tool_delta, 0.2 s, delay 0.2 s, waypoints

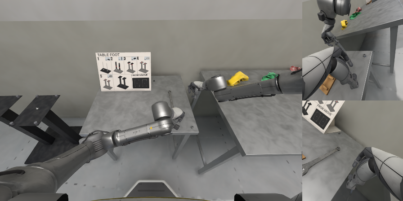R 290 583 577, -13 99 1, -25 -4 97, 15, tips 16 29 122, 18 73 123, 7 46 80, -11 43 71. L 156 594 343, 11 99 -6, -73 4 -68, 15, tips 16 -29 122, 18 -73 123, 7 -47 80, -11 -43 71. Base. Head 0 48. Camera 1403, 0 75 67, 100 0 0

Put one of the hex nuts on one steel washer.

R500500500t500500501i500500500m500500500r500500500 L499501500500500500501t499500500i500500500r500500500 B498459499 E499500
